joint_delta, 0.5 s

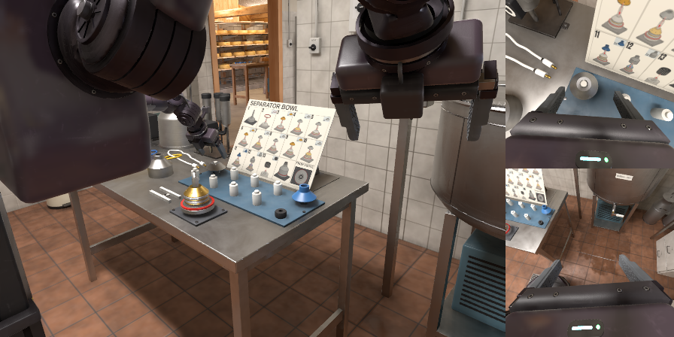R joints 154 2 79 143 84 28 -73, 272 -420 1154, 66 15 -73, 30 -95 8, 110. L joints 44 48 -42 63 -45 -33 -96, 674 443 859, 54 15 -83, 26 -97 0, 93. Torso joints 757. Base. Camera -118 -564 1250, 66 67 -34, 70 -71 -4

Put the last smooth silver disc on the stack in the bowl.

R500501499500500501499500 L550447478366544528437500 B500500500
